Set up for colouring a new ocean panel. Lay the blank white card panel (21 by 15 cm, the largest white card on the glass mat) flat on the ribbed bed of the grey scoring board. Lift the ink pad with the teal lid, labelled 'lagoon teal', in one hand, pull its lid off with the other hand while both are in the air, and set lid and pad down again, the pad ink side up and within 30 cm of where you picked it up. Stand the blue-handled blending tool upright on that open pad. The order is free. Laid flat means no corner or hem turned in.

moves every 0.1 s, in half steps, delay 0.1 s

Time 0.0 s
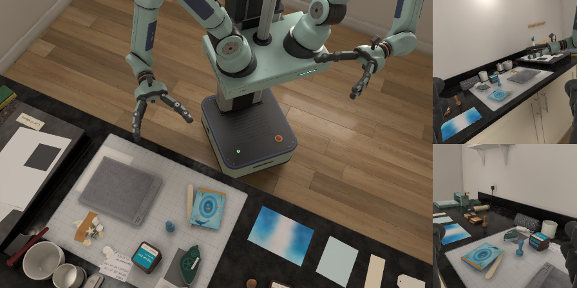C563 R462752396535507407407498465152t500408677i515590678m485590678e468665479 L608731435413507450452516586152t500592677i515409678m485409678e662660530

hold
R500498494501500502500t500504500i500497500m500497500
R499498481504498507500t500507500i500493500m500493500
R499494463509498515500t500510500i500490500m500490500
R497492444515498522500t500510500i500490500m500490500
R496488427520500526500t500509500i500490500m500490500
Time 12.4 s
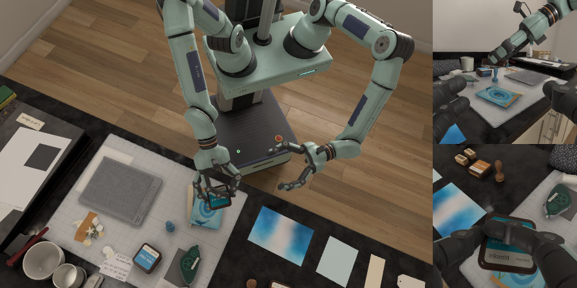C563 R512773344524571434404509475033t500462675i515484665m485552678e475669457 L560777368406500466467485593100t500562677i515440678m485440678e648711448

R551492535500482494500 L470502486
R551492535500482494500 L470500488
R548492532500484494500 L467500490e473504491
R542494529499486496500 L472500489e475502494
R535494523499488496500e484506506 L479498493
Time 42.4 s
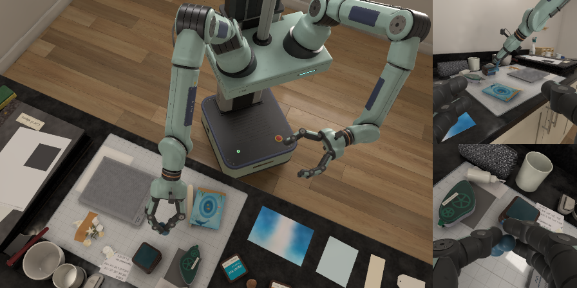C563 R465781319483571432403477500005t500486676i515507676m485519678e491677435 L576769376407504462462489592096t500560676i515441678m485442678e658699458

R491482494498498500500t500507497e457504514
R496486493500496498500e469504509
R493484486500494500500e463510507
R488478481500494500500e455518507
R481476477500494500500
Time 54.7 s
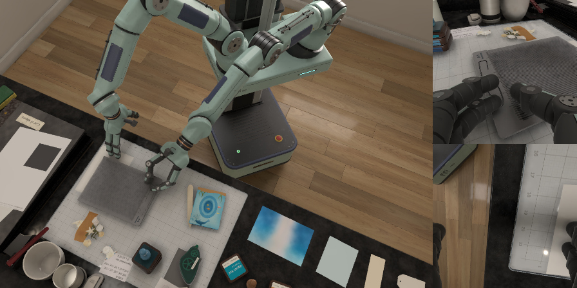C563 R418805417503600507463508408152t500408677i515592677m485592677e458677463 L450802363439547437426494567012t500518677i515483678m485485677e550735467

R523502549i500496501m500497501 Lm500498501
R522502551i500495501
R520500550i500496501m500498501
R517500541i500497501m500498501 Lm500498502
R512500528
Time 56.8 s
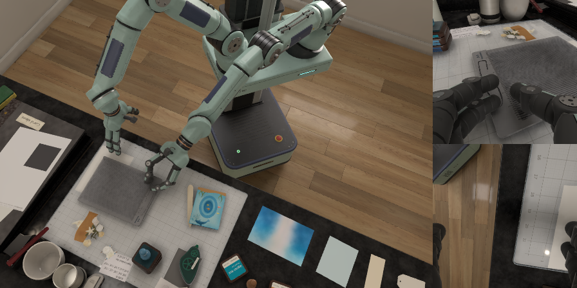C563 R418801418503600508463509408152t500409677i515590678m485590678e460675465 L450802364439547437426494567012t500518677i515483678m485483678e550735467

R498508493 L507510498
R496514491 L505518497m500498501
R498518493 L502524499
R499518496 L502530500
R499512498 L501530502
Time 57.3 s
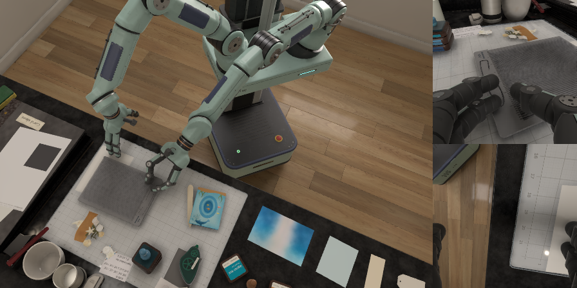C563 R418803416503600508463509408152t500409677i515590678m485590678e458677463 L450802363439547436426494567012t500518677i515483678m485485678e549735467

R499508498 L501530502m500495502
hold
Lm500494502
hold
Ri500501499 Lm500494503
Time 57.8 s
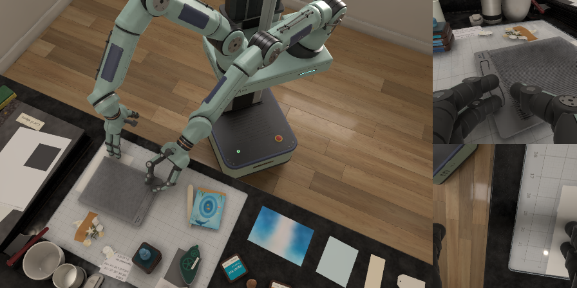C563 R418805416503600507463508407152t500409677i515590678m485590678e458677462 L450802363439547436426495567012t500518677i515483678m485484677e549736467

L504532501m500494503
Rm500501499 L504534501
L504538501
L504542501m500493504
L506544501m500492504
Rm500501500 L505546503m500491504
L503546503
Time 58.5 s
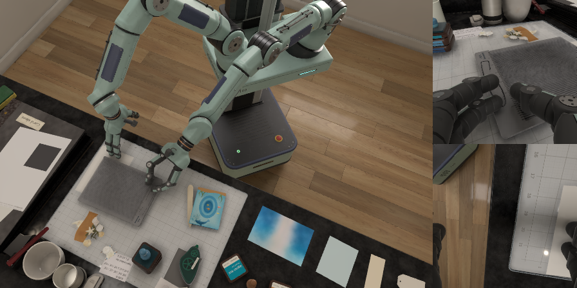C563 R418805416503600508463508408152t500409677i515591678m485591678e458677462 L450802363439546436426495567011t500518677i515483678m485486677e549736467

Lm500490505
R499504498i500500501 Lm500489505
R499504498500500500500
R498510500493500502500 Lm500488505
R500518500486500505500i500499500
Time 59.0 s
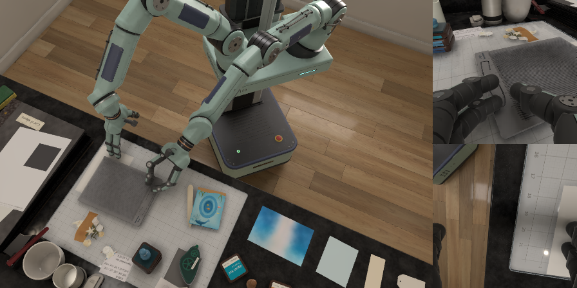C563 R418805416503600507463508408152t500409677i515591678m485591678e458677463 L450802363439546436426495567011t500518677i515483678m485486677e548736467

R500526500480500507500 Lm500487505
R500530500477500509500m500500501
R500526506482500508500 Lm500487505
R503520511488500505500
R506514516m500499500 Lm500487506
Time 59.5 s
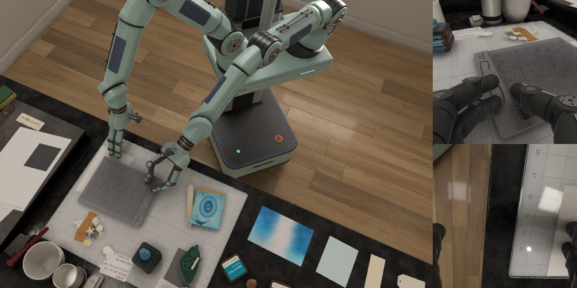C563 R418809417495599489463488408152t500408677i515591678m485592678e459674468 L450802363439546436426495567012t500518677i515483678m485485677e548736467

R507508520m500497500 Lm500486506
R508506518i500496502m500495502
R506506516502500499500i500495502m500494502 Lm500485506
R504506509
Ri500494502m500493502 Lm500485506
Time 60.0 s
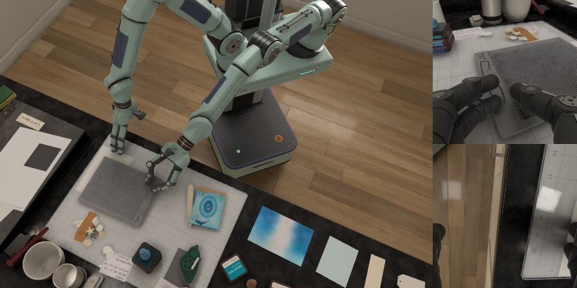C563 R420810422494599486463485408152t500408677i515594677m485594677e461672471 L450802363439546436426495567011t500518677i515483678m485485678e548736467

Ri500495503 Lm500484505
Ri500495502
R499504498 L504544499
R499496498 L506536500
R501488494 L506524500m500484506
R514484479m500499501 L504510499
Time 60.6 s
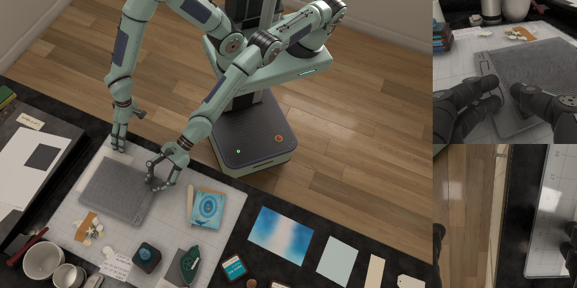C563 R420810422494599486463485408152t500408677i515588679m485588678e461671471 L450802363439546436426495567012t500518677i515483678m485484678e549736468

R526484463i500502500m500502500 L500496500502500500500
R532488452i500503499m500503499 L484494504497502505500
R532494452i500503499 L466496512491504510500m500494501
R524506469 L457498516489504512500m500507497
R512518484 L461502515489504512500m500512495
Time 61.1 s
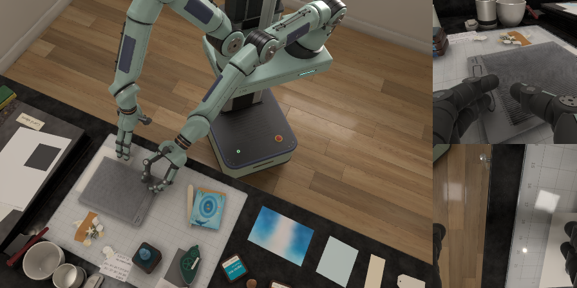C563 R428807412495599487463486408152t500409677i515590678m485590678e464671468 L445801365435541436428494569018t500518677i515483678m485471683e544739472

R505522495 L475510510492504508500m500512496
R502520499 L488516505
R500512500 L498516501m500504499
R500510500 L500512498
Rm500499501 L508512494500498500500
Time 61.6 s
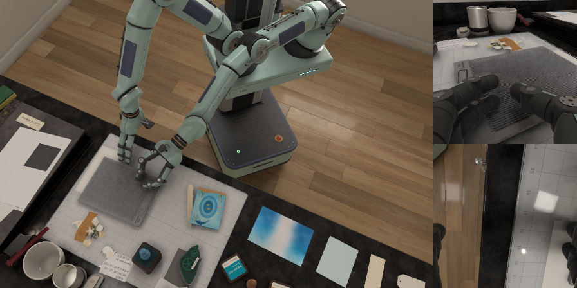C563 R428810411494599486463485408152t500408677i515592678m485591677e463672467 L441803367433536435429494570013t500518677i515483678m485482679e541745475

L517510490
Ri500498500 L524510485502496499500
Rm500498501 L531510481503494497500
Ri500498501 L534510480503494497500m500495501
L536510478m500492502
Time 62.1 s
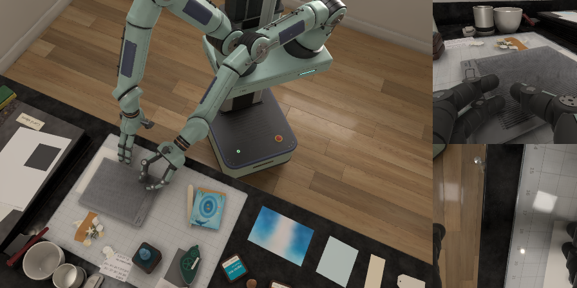C563 R428810411494599485463484408152t500408677i515591677m485592678e463672467 L445803364434536434428494569009t500518677i515483678m485490676e541744475

R500506502 L534510478503496497500m500490503
Ri500497501 L534512480503494497500m500490503
Rm500497501 L534512480m500490504
L534512480503496497500m500489504
R502506500 L534512480503494497500m500489504
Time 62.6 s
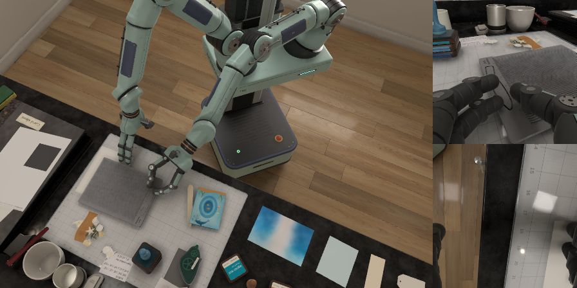C563 R428810411494599485464484408152t500408677i515592677m485592678e463672467 L453802360437537432425494566010t500518677i515483678m485487676e542740474

L531508481m500495502
Ri500497502m500497502 L527498484502496499500m500503499e516484483
L527500482m500505498e519486482
Ri500496502m500496502 L525500483502496499500
L520500486
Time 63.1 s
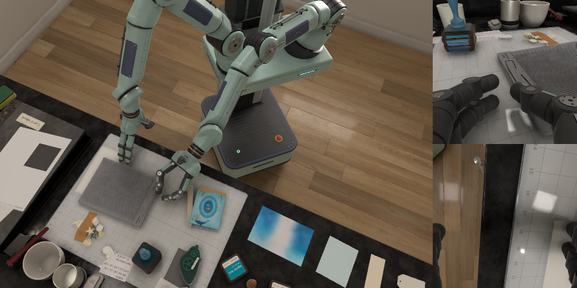C563 R428810411494599485463484408152t500408677i515591678m485591678e463672467 L461804355440540431423493563013t500518677i515483678m485482678e546738470

Rm500496501 L510498492
L505502497m500501500
Rm500496501
hold
hold
R501494502
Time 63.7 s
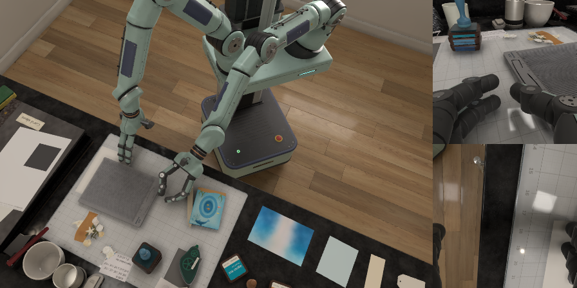C563 R428810411494599485463484408152t500408677i515591678m485591678e463672467 L463804353441540430422493562012t500518677i515483678m485483678e547737469

R498480501
R481468493507500498500m500498501
R460466486509500496500i500501499m500502499 L500498500
R435476480512500495500i500502499m500503499e468524486 L496500501
R417486475512500495500e454540476 L491502504
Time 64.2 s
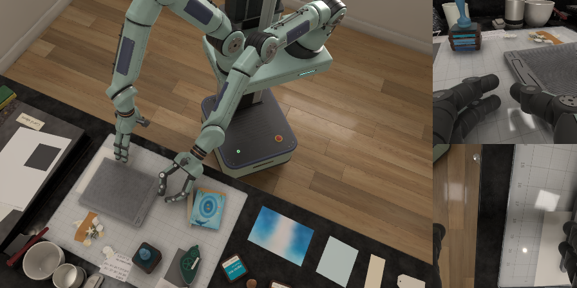C563 R424805410495599489463488408152t500408677i515588679m485588679e463672467 L463804353441540430422493562012t500518677i515483678m485483678e547737469

R410490473514500495500e452550470 L488500507498502500500
R412490472514500495500 L486498507
R416490473511502497500 L484500506500502502500
R424494475511502497500 L484500508500502502500
R450506484 L484500508498504501500
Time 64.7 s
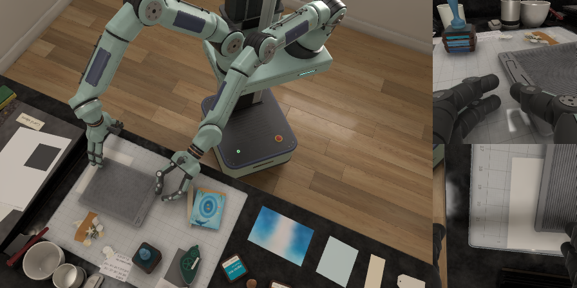C563 R402801403501600501462501407152t500409677i515590678m485590678e451685459 L460804355440540431423494563012t500518677i515483678m485483678e546738470

R475518492504500501500 L484500508
R492520498i500501500 L486500507500502502500
R500516498 L484498508500502502500
R509510498 L482500508498502501500
R514502495 L479500509
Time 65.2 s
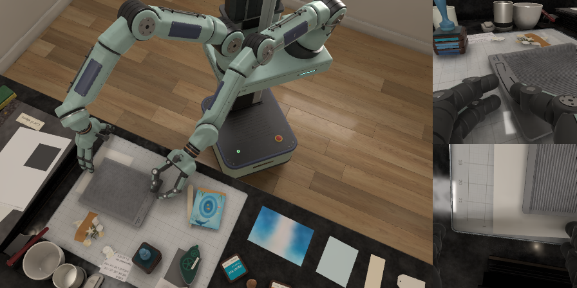C563 R394805401502600505462506408152t500408677i515591678m485590678e447693454 L455804357438538432424493565012t500518677i515483678m485483678e545741471

R516500494 L479500509
R514502493i500499500 L479500509
R511500497500498498500 L481500510
R511500497 L484500508m500506499
R509498496 Lm500509498
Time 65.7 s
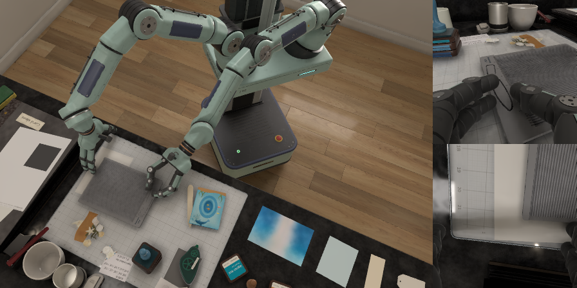C563 R397805400501600505461505408152t500408677i515592678m485590678e448692454 L451804359438538431424494565016t500518677i515483678m485476679e543743472

R507494496 Lm500512497
R507494496i500498501 Lm500513497
R507494496 Lm500515496
R507494496 L493502504m500516496
Ri500498500 Lm500518495
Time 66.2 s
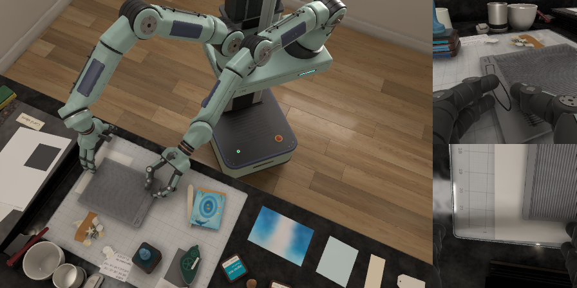C563 R397804400501600506460506408152t500408677i515591678m485590678e448691454 L450804359438538431424495565016t500518677i515483678m485475680e543744472

Lm500519495
Lm500519495
Lm500520494
Lm500519494
Ri500501500
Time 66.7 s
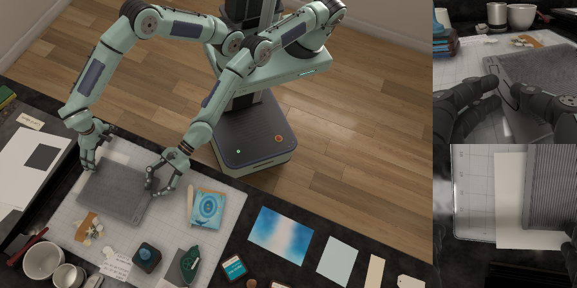C563 R398803399502600505461506408152t500408677i515589678m485590678e448691454 L450804359438538431425494566010t500518677i515483678m485489677e543744472

Lm500504498
Ri500501500 Lm500500499
Lm500497501
Lm500493502
Lm500490503
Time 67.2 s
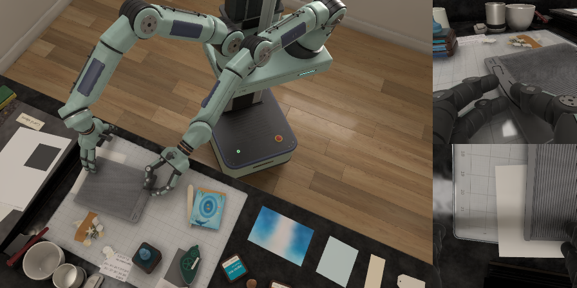C563 R398803399502600505463505407152t500408677i515590678m485590678e448691454 L449804359437537432425494566007t500518677i515483678m485495674e543744472

R500490500 L507496504m500491503
R500478500 L518490509
R501468494498504500500 L533480518e482448533
R503464486498510500500 L545474526500502498500e482434541
R505474470496518499500 L548474541503504497500e486424548
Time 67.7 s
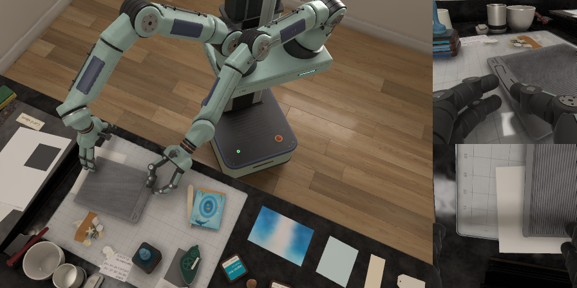C563 R398800399502600505462505408152t500408677i515590678m485590678e449690455 L453802361437537432425494566012t500518677i515483678m485484678e541738476

R505488456494528499500 L547478559505506495500e493416546
R507500446492534498500 L546480573506510493500e501410546
R506500444490536500500 L545482583506512491500e510410544
R508502442490536500500 L544484587508514492500e517414541
R506502442490536498500 L544484589508514492500e521418538
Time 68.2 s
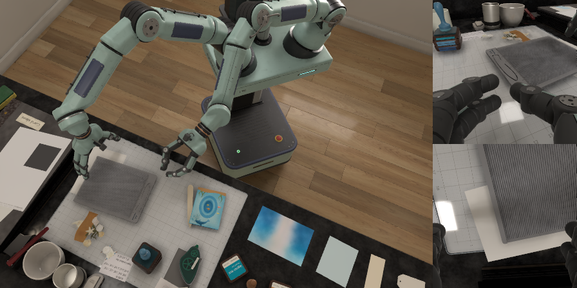C563 R399796387504600498439501420152t500408677i515590678m485590678e449692451 L465796377434542437429495571012t500518677i515483678m485484678e539716489

R509502440490536498500 L544484589508514492500
R508502442490538498500 L544484589509514490500
R509500440490538500500 L544482587509514490500
R508502442490536500500 L542482589506514491500
R508502442490536500500 L536486579506512491500
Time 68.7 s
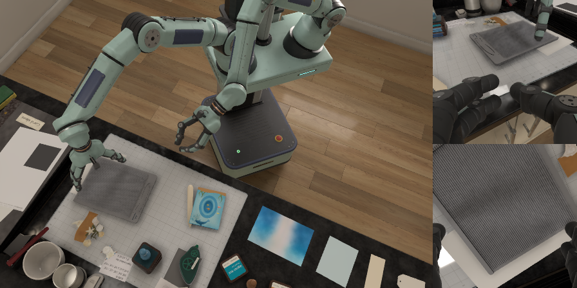C563 R401797371504599489416497446152t500408677i515590678m485590678e450697444 L477791401431551449438495578012t500518677i515483678m485484678e546696500

R506502442490536500500 L528490561506510493500
R509502440490536498500 L518494535505508495500
R509502440490536498500 L509498515
R506502442490538500500 L501500502
R506500442490538500500
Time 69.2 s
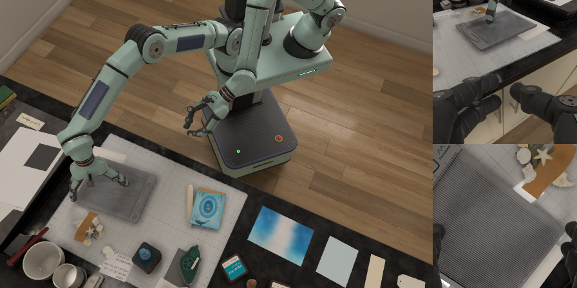C563 R403798355500598480403496478152t500408677i515590678m485590678e452701437 L484789415430556456443494582012t500518677i515483678m485484678e551686505

R509502440490536498500
R509504440490536498500
R508504442490534500500
R509504449492532500500
R506512460494526500500
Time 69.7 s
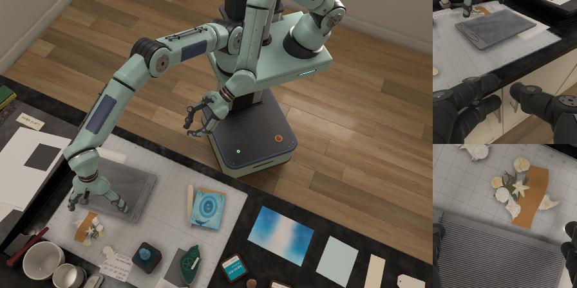C563 R405798339494596473401497512152t500408677i515590678m485590678e457707429 L484789415430556456443494582012t500518677i515483678m485484678e551686504

R503522478496514501500e499516489
R502530492498506500500
R500528502
R504522509
R508512518500504502500
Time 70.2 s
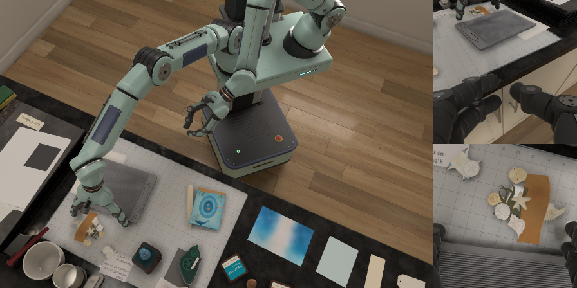C563 R406804333491595471403498525152t500408677i515590678m485590678e457712425 L484789415430556456444494582012t500518677i515483678m485484678e551686504

R512502528500508502500
R514498534500514500500
R518500537500518498500t500499499
R519500538500518500500
R519500540500518500500
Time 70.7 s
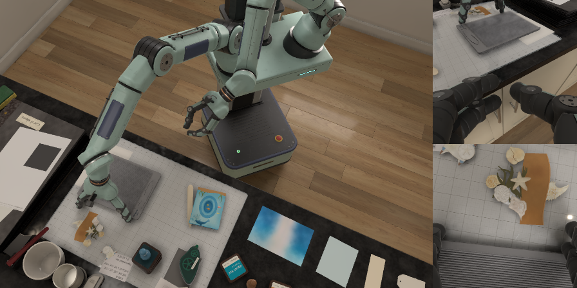C563 R408806340488595472406498534152t500408677i515590678m485591678e459703429 L484789415430556456444494582012t500518677i515483678m485484678e551686504

R519498538500518498500
R518500537500520498500
R518500537502520500500m500498501
R519500538502518500500
R519500538500518500500t500501501
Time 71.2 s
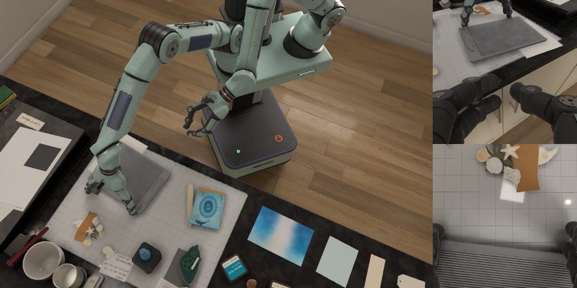C563 R413806351483595474413498549152t500408676i515590678m485592678e465693433 L484789415430556456444494582012t500518677i515483678m485484678e551686504

R514500534500516500500m500498501
R512500526500512498500
R509500515500508498500
R502500507
hold
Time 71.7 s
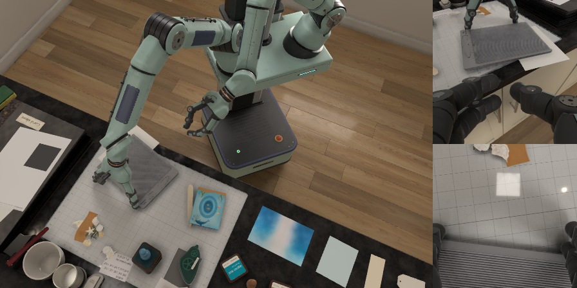C563 R416806358480595476420499560152t500408677i515590678m485591678e469688436 L484789415430556456444494582012t500518677i515483678m485484678e551686504

hold
R500490500t500501500i500498500m500498500
R500480498t500505499i500494500m500495499
R500464500t500508499i500492500m500493499
R499456504500498502500t500510500i500490500m500491500
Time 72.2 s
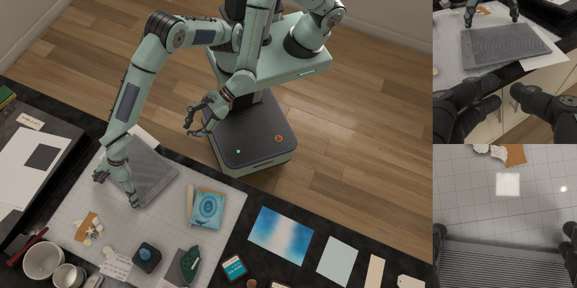C563 R416803358480595476420499560151t500412677i515586678m485586679e469687436 L484789415430556456444494582012t500518677i515483678m485484678e551686504

R499458514498492508500t500510500i500490500m500491500
R501468529495484513500t500509500i500490500m500490500
R503478544491478518500t500507500i500490500m500489500
R505484555490476522500t500506500i500489500m500489500
R506488557490474522500t500506500i500489500m500489500
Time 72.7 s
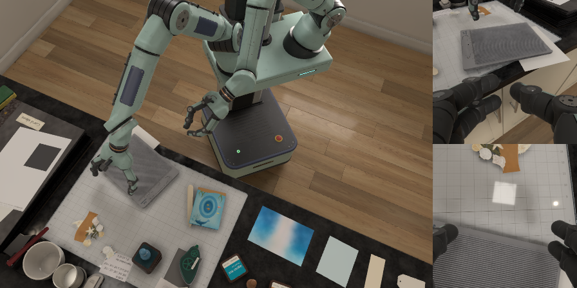C563 R416794365473591469413492549121t500426677i515570678m485570678e472678445 L484789415430556456444494582012t500518677i515483678m485484678e551686504

R509490556490474522500t500506500i500489500m500489500
R506492551491476518500t500507500i500489500m500489500
R505492545494478517500t500508500i500489500m500489500
R504492542494480517500t500509500i500489500m500488500
R508492543492478517500t500509500i500488500m500488500
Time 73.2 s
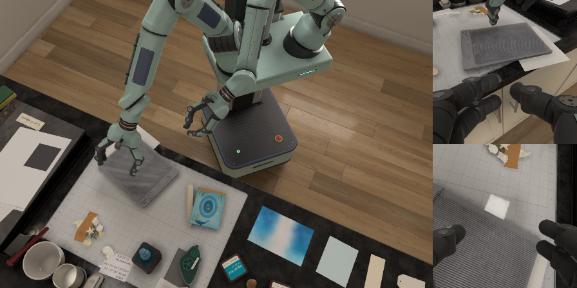C563 R418792379466582455407478530094t500437677i515553678m485553678e476669457 L484789415430556456444494582012t500518677i515483678m485484678e551686504

R505492547491478518500t500509500i500488500m500488500
R503492552491478520500t500509500i500488500m500489500
R503490554490474522500t500509500i500489500m500489500
R502490558490474522500t500509500i500495500m500495500
R502490558490474522500t500510500i500496500m500495500
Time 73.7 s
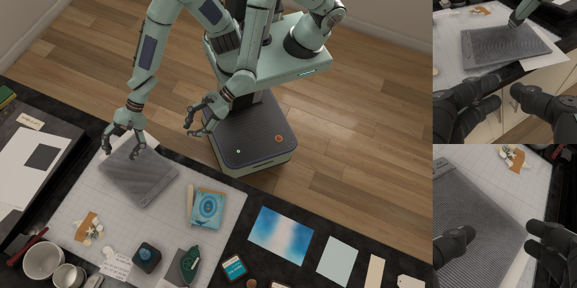C563 R419789392463571440408463512063t500451677i515536678m485536678e480664464 L484789415430556456444494582012t500518677i515483678m485484678e551686504

R504492557488472522500t500511500
R505492555488472522500t500503500m500499500
R503496552490474522500t500503499i500496499m500496499
R504500548490474522500t500502500i500499500m500499500
R504506542491474520500t500502500
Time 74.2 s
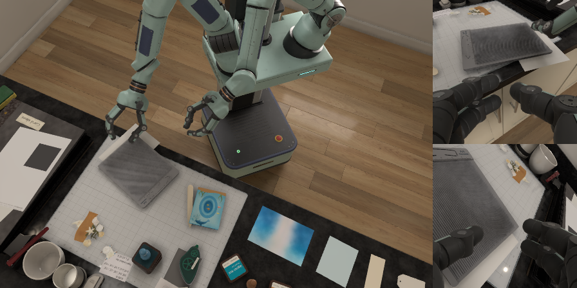C563 R420787406466557425417444495049t500461677i515532678m485532678e476664469 L484789415430556456444494582012t500518677i515483678m485484678e552686504

R502512540489476518500t500504500i500499500m500499500
R501514537489476520500t500502500i500501500m500501500
R503514538491474520500t500503500
R502514540491474520500
R502514542489474520500
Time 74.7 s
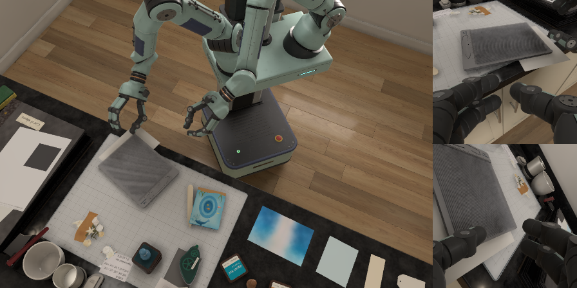C563 R421789417476545414432429482046t500465677i515533678m485533678e467675455 L484789415430556456444494582012t500518677i515483678m485484678e551686504

R500514541488474522500
R500514541488472522500e430568493
R502514544488472522500
R503514544488472522500
R502514544488472522500
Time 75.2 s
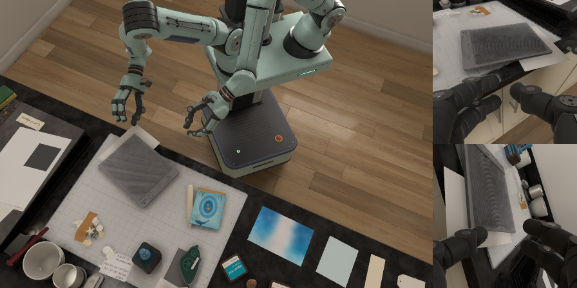C563 R422793428490533406453415476045t500465677i515533678m485533678e449691453 L484789415430556456444494582012t500518677i515483678m485484678e552686504

R502514542488472522500
R501516539488472522500
R500522533490472522500
R499528522490472522500
R500534508488474522500
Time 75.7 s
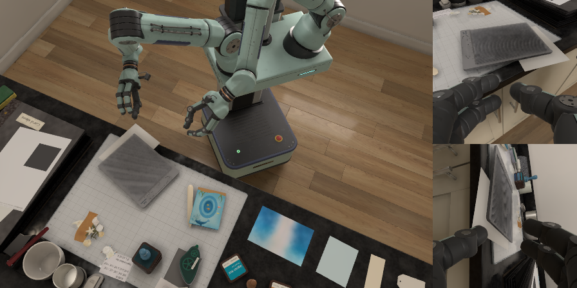C563 R422798438509523403478406475045t500465677i515533678m485533678e434706460 L484789415430556456444494582012t500518677i515483678m485484678e552686504

R498540500488474522500
R497540497490474522500e475550508
R497536497493476521500e481538512
R499526498494484515500e487524509
R499516498496490509500e492514506
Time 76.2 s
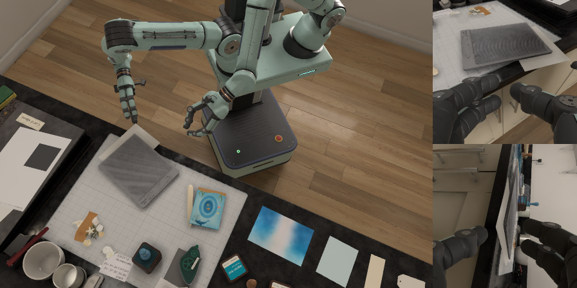C563 R422808438528518406502402482045t500465677i515533678m485533678e427719463 L484789415430556456444494582012t500518677i515483678m485484678e552686504

R500506498
R500502500
hold
hold
R501500494t500503500i500497500m500497500 L488504499
R505502489t500507500i500494500m500494500 L472508497500502502500
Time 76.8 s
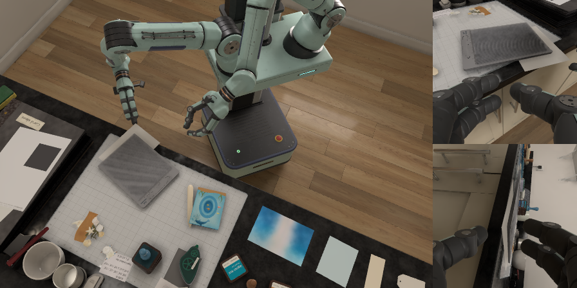C563 R422809438530517406505401484045t500465677i515533678m485533678e426721464 L484789415430556456444494582012t500518677i515483678m485484678e552686504

R507504479t500510500i500491500m500491500 L450512496497504503500
R509504473t500506500i500494500m500494500 L434516492497506503500
R510504469t500506500i500495500m500495500 L423520493497508503500
R509506471t500501500i500499500m500499500 L424520491499508506500
R509506471t500504499i500497499m500497499 L424520491499508506500
